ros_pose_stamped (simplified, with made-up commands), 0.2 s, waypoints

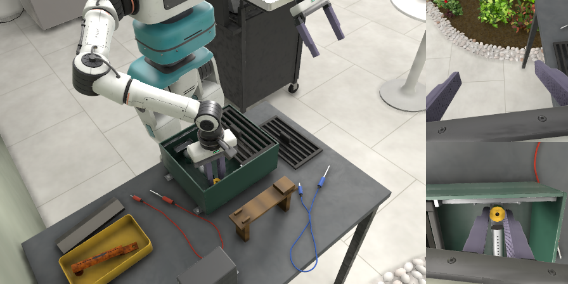R 524 -281 831, 1 0 -100, -29 -96 0, 24. L 482 303 991, 67 -2 -75, -3 -100 0, 128. Base. Camera 1049 -707 1718, -53 43 -73, 69 72 -7
right_pose: {position: {x: 0.5240, y: -0.2811, z: 0.8312}, orientation: {x: 0.989, y: -0.145, z: 0.005, w: 0.001}}
right_gripper: {position: 0.0245}
left_pose: {position: {x: 0.4822, y: 0.3029, z: 0.9911}, orientation: {x: 0.934, y: -0.014, z: 0.357, w: 0.006}}
left_gripper: {position: 0.1280}
base: {forward: 0.0000, left: 0.0000, turn_left: 0.000}

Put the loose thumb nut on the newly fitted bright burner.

right_pose: {position: {x: 0.5247, y: -0.2803, z: 0.8312}, orientation: {x: 0.968, y: -0.252, z: 0.004, w: 0.002}}
right_gripper: {position: 0.0228}
left_pose: {position: {x: 0.4823, y: 0.3030, z: 0.9911}, orientation: {x: 0.934, y: -0.014, z: 0.357, w: 0.006}}
